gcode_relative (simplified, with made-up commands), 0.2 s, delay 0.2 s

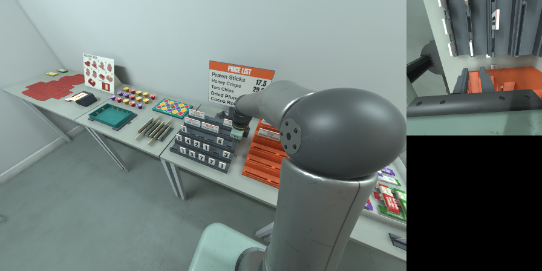R 456 219 170, 0 0 -100, 100 0 0, 22. Base. Camera 5 183 684, 62 29 -73, 42 -91 0

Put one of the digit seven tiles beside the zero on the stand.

G91 G1 X-17.6 Y38.9 Z-17.2
